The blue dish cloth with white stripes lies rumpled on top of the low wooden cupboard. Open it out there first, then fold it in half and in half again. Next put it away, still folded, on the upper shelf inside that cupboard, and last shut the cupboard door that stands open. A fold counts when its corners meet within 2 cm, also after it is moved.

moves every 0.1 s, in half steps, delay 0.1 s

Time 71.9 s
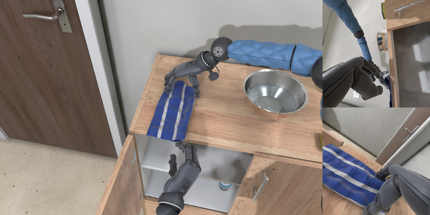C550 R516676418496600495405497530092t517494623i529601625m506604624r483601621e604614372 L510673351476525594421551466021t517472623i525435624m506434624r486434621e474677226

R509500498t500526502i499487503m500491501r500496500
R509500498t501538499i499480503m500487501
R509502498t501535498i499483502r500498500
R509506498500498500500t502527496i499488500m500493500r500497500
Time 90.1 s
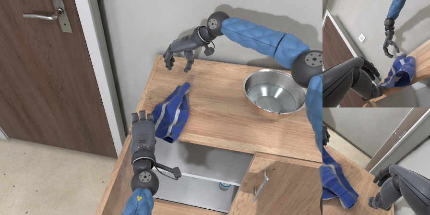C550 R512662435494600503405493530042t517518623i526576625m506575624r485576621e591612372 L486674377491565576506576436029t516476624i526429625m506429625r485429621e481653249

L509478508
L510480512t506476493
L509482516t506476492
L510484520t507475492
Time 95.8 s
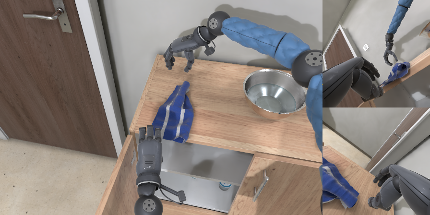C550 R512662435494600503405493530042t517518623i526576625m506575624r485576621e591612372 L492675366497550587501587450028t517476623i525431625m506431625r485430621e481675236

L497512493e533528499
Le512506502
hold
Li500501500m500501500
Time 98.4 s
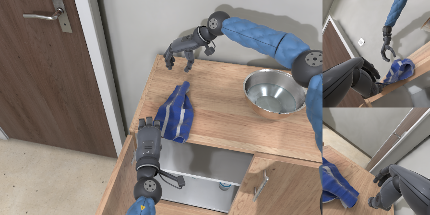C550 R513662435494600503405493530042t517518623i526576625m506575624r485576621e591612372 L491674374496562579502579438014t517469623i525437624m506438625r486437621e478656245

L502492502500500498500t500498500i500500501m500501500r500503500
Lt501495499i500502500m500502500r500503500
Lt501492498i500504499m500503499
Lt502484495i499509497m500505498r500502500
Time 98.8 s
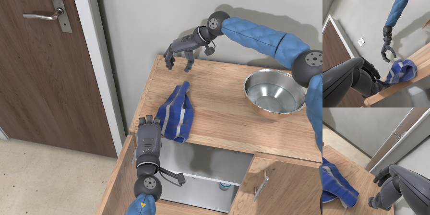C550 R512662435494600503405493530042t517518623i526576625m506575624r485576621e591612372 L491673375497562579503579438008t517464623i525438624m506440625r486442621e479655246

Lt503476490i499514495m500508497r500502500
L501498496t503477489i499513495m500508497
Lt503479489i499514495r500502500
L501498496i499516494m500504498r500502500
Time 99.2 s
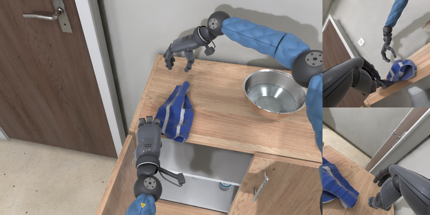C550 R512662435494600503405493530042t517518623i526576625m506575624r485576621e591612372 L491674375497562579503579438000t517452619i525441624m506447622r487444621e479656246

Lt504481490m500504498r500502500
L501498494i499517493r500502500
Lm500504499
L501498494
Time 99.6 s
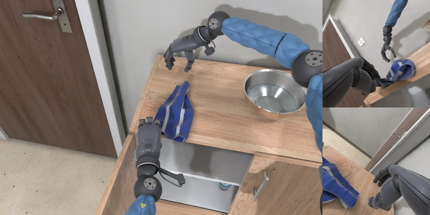C550 R513662435494600503405493530042t517518623i526576625m506575624r485576621e591612372 L491674374497562579503579439000t517452619i525441624m506448621r487446621e479656246

Lt504481490m500504499r500501500
Li499518493
Lm500504498
hold
Lt504480490m500505498r500501500
hold
L503494496t504480489i498519492
L505486497t504480489r500501500
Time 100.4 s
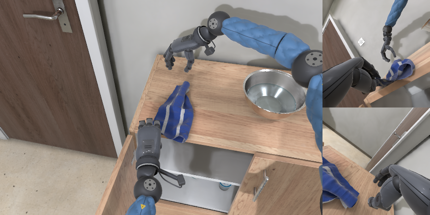C550 R512662435494600503405493530042t517518623i526576625m506575624r485576621e591612372 L491674374497562579503579438000t517451620i525441624m506449622r487448621e478656245

L505474495
L507462493498500502500e489454506
L510454492496502501500e486442507
L512450492e491446506
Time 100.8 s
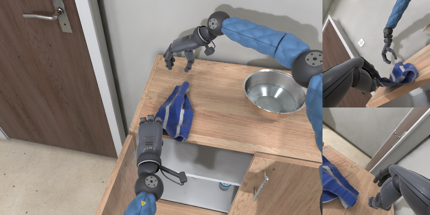C550 R513662435494600503405493530042t517518623i526576625m506575624r485576621e591611372 L493667374497563578502578437000t517451620i525441624m506449622r487449621e476647246

L511454494498500500500e495460505
L509462494498500500500e497474504
L507474493498500500500e500484502
L503484496e502494502
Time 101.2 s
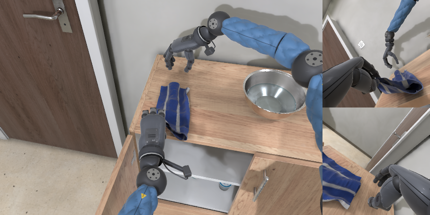C550 R512662435494600503405493530042t517518623i526576625m506575624r485576621e591612372 L495660373497564577502577436000t517451620i525441624m506449622r487449621e474641246

Le504502503
hold
hold
hold
L501496496t504482491i499518493
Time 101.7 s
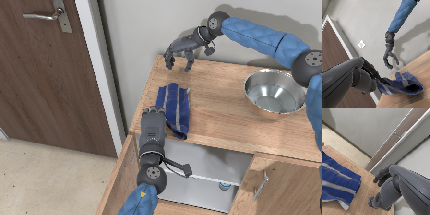C550 R512662435494600503405493530042t517518623i526576625m506575624r485576621e591612372 L495659373497564577502577436000t517451620i525441625m506449622r487449621e474640246

Lt503489495i499514495m500502499
Lt502495498i499510497m500501500
Lt501498500i499508498m500500501
Lt501500500i499507498m500499500
Lt501502501i500506498m500499500
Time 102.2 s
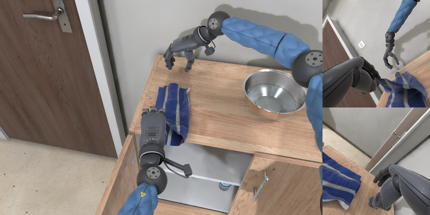C550 R513662435494600503405493530042t517518623i526576625m506575624r485576621e591612372 L495659373497564577502577436000t517452620i525441625m506448623r487449621e474640246

Lt501503501i500505498r500501500
Lt501503502i500504499m500499501
Lt500504502
hold
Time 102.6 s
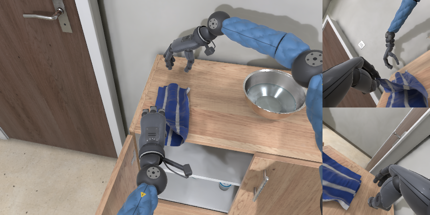C550 R513662435494600503405493530042t517518623i526576625m506575624r485576621e591612372 L495659373497564577502577436000t517454621i525441625m506447624r487450621e474640246

Lt500503501i500504499
hold
hold
hold
R492498488t500504500i500496500m500496500r500496500
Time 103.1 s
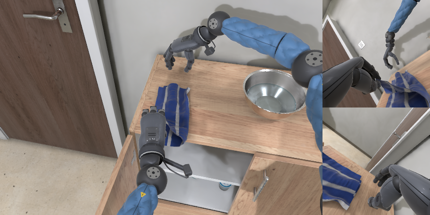C550 R513662435494600503405493530042t517518623i526576625m506575624r485576621e591612372 L495659373497564577502577436000t517457623i524443625m506447624r487450621e474640246

R479502481500498498500t500509500i499491500m500491500r501491500
R463508472499496496500t500504500i500498500m500499500r501494500
R448514463497494495500t501514497i499493499m500497499r500495500 Lt500501500
R445520458499494496500t500502500i500497500m500497500r500497500
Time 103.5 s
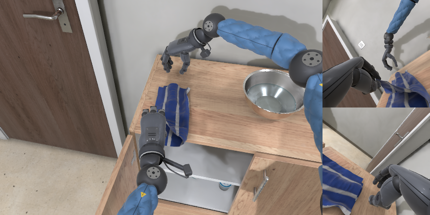C550 R508663432495600502404495528030t517524624i526570625m506570624r485569621e588611372 L495659373497564577502577436000t517458623i524443625m506447624r487450621e474640246

R451526461499494496500t500502500i500496500r500497500
R465530470499496496500t500499501i500498500
R478530479t501507498i500496499m500499499
R490526488500498500500t502519494i499489497m500496498
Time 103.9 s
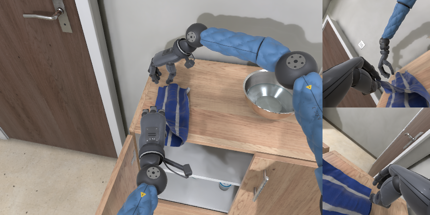C550 R497671425499600500403499525022t517528623i525566624m506567624r486566621e580612371 L495659373497564577502577436000t517459623i524444624m506447624r487450621e474639246

R498524491t500501500i500500501m500499500
R499516494t500505499i500497499m500497500
R499508494t499489504i500506502m500501502
Rm500501501
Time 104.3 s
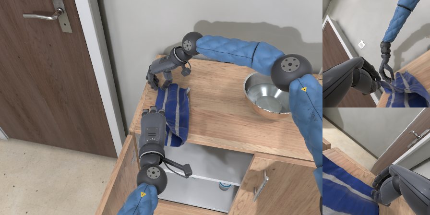C550 R496676424499600500403499524011t518536621i525562624m506564624r486566621e579615372 L495659373497564577502577436000t517459623i524444624m506447624r487450621e474639246

Rt499491502
Rt499493501
R503500496t499493501
hold
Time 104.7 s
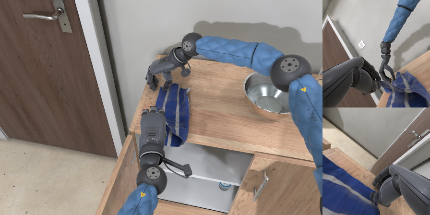C550 R495676423499600500403499524019t517530623i525565625m506566625r486566621e579614372 L495659373497564577502577436000t517459623i524444624m506447624r487450621e474640246

R503500496500500498500
R503502496498500491500t500496501
R503504496497500485500
R501504496
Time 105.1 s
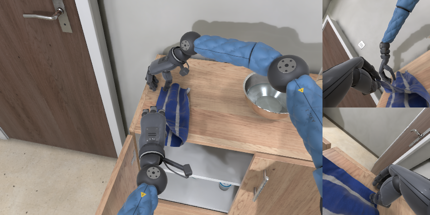C550 R495676424504600499403504524023t517526624i525566625m506566625r486566621e575614371 L495659373497564577502577436000t517459623i524444624m506447624r487450621e474640246

Rt500502500i500498500m500498500r500498500
R505506497t501506499i500497500r501493500
Rt501514497i499494499m500496499
Rt502520494i499490497m500495498
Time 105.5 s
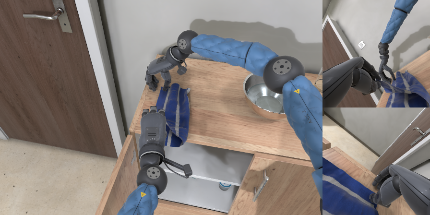C550 R495676424505600499403505524017t517531623i525564625m506564625r486561621e574615371 L495659373497564577502577436000t517459623i524444624m506447624r487450621e474640246

R507506495t501514496r500497500
Rt501513495i499491497m500495498r500498500
Rt500505499i500496499m500497500r500498500
R505504497
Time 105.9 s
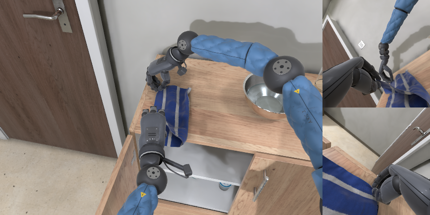C550 R495676424505600499403505524000t517544619i524557623m506558622r486558621e574615371 L495659373497564577502577436000t517459623i524444624m506447624r487450621e474640246

Rt501503499r500498500
R505506497t501500501i500497500r500498500
Rr500498500
Rt501503499i500496499m500499500
Rt501506498i500494499m500497500r500498500
Rt502512495i499491497m500496499
Rt502516493i499489496m500495498
Rt503521490i499485494m500494498r500498500
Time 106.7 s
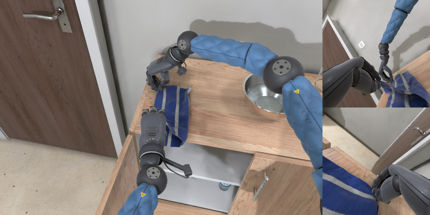C550 R495676424505600499403505524000t517544620i524555623m506555623r487554621e574615371 L495659373497564577502577436000t517459623i524444624m506447624r487450621e474640246

Rt504520489m500493497
Rt504519490i499486494
Rt504520490i499485494m500493497r500498500
Ri499485493m500493497
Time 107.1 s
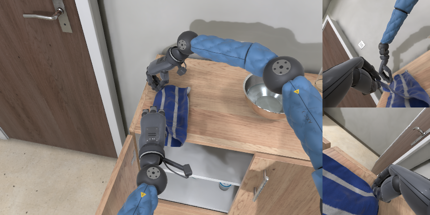C550 R495676424505600499403505524000t516549619i524554623m506554623r487552621e574615371 L495659373497564577502577436000t517459623i524444624m506447624r487450621e474640246

R507508495
Rt505519490i499484493m500492497r500499500
hold
R503496496500500500500
R505494497i499483492m500492496r500499500
R509490496t505520489
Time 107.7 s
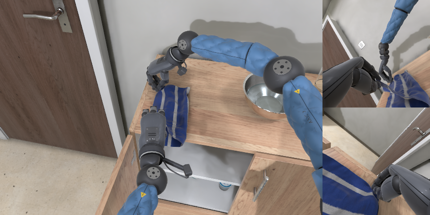C550 R495676424504600499403505524000t516549619i524554624m506554624r487550621e575615371 L495660373497564577502577436000t517459623i524444624m506447624r487450621e474640246

R511474496502500500500
R509460496504500503500
R505462495503500505500
R503474495
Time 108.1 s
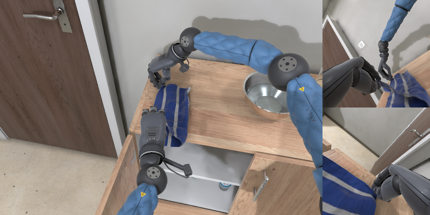C550 R496672424503600500403503524000t516549619i524554624m506554624r487550621e577612371 L495659373497564577502577436000t517459623i524444624m506447624r487450621e474639246

R503486496
hold
hold
R505490497500500502500 L503492496501500504500t501496499i500502499m500501500
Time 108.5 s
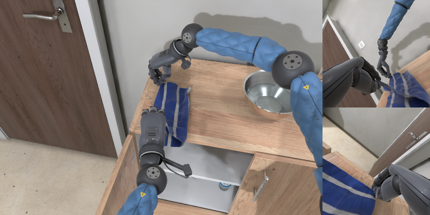C550 R496669424502600500403502524000t516549619i524554624m506554624r487550621e578611371 L495659373497564577502577436000t517459623i524444624m506447624r487450621e474639246

R509482498 L505486497502502509500t502487495i499507497m500504498
R512470500501502504500 L509478498505504515500t503476489i499513494m500507496
R516460501503502507500 L509472496508506522500t504471485i499517492m500508495
R522452502503502507500 L511466496511506527500m500507496
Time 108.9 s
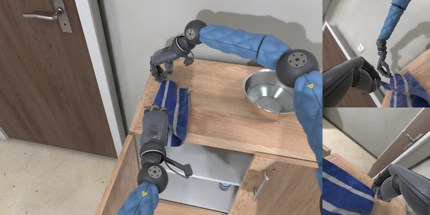C550 R498665424500600500403499525000t516549619i524554624m506554624r487550621e581610371 L496656373493562578494578438000t517456622i524444624m506449623r487450621e474638246

R526446503501502506500 L513460497512506529500m500506497
R524444503501502506500 L515458497512508529500
R526444503501504506500 L513458499512508531500
R526444503501502506500 L513460497512508531500
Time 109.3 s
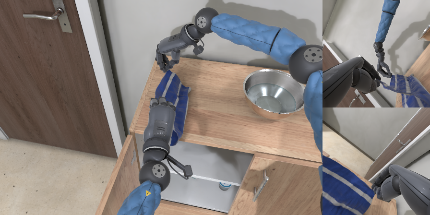C550 R503654426494600502404494526000t516549619i524554624m506554624r487550621e587607371 L498648373485552584473580446000t516455622i524444624m506449623r487450621e473637246

R526444501503502507500 L515460497512510531500e504494503
R526444501503502507500 L515460497512510531500e504494503
R528444502501500506500 L519458496512510531500
R528446502501500504500 L519458496510510529500
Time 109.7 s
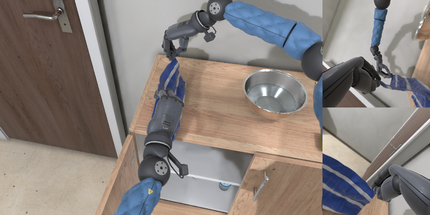C550 R508642427489599503404489527000t516549619i524554624m506554624r487550621e594604370 L501640373480540589451575455000t516454621i524444624m506449623r487450621e473634246

R529446500501500504500t505519490 L519458496510512529500
R531446498501500504500 L519458496512512531500m500507497
R531446500501500504500 L519460496510510531500
R525450499501500504500 L517462495509510526500r500501500
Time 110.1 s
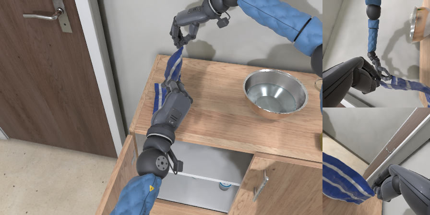C550 R515629428485599504405485527000t516550619i524554624m506554624r487550621e599601369 L505630374480527594429563467000t516454621i524444624m506449623r487450621e474633247

R521458498501500504500m500491496 L515466495508508522500
R516470499502500502500 L509478494507506516500
R511480498t505520489 L507482495504504511500
R505490495r500499500
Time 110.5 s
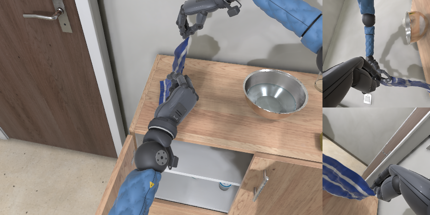C550 R519623429483598504405482527000t516549619i524554624m506554624r487550621e600600368 L507625374481520596421555473000t516454621i524444624m506449623r487451621e475635248

L505494495
L503496495502500500500
R501496496
hold
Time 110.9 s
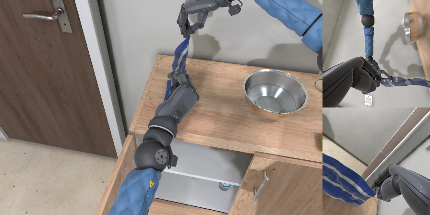C550 R519623429483598504405483527000t516549619i524554624m506554624r487549621e601600368 L508624374481519596420554474000t516454621i524444624m506449623r487451621e475635248

R501496496 L503496495
hold
hold
R501498496
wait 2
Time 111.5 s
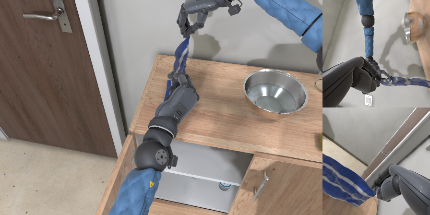C550 R519623429483598504405483527000t516549619i524554624m506554624r487549621e600600368 L508624374481519596420554474000t516454621i524444624m506449623r487451621e475636248

hold
R507502495 L507502493
R511512496500500498500 L514512493
R519524496499498496500 L522522492
R524532495499498494500 L531534490
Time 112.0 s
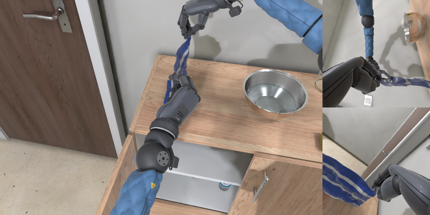C550 R520625429484599504405483527000t516549619i524554624m506554624r487549621e602601368 L509626373481519596420554474000t516454621i524444624m506449623r487451621e475636248

R529540496500498492500 L539544488
R534548495498496491500 L541548488e507520504
R533552497496496489500 L539552488498500498500e509520506
R527552497498498489500 L535552489497500495500
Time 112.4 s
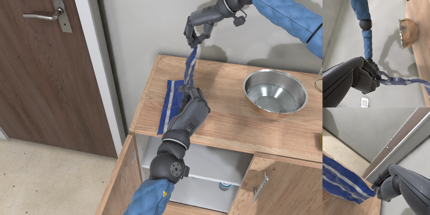C550 R527636429490600502404490525000t516549619i524554624m506554624r487549621e607606369 L517637372481519596420554474000t516454621i524444624m506449623r487451621e476639248

R513552497498498489500 L522550492497498493500
R500550500496498489500 L507548495496496489500
R481548502498500489500 L488546498496496481500
R469544504498500489500 L473542501495496476500e514568491
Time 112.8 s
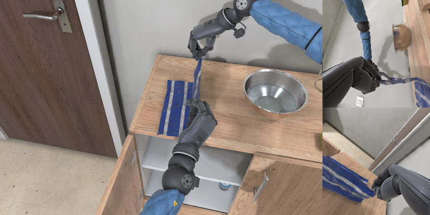C550 R529648429499600500403499524000t516549619i524554624m506554624r487549621e604608370 L521649371481524595425559470000t516454621i524444624m506449623r487451621e478649248

R463542503498500491500 L465540503494496472500e518568490
R460538504499500494500 L463536503496496471500e522564490
R463534503499500494500 L463532501495496474500e520550492
R467528501499500494500 L469526500496496479500e511526496
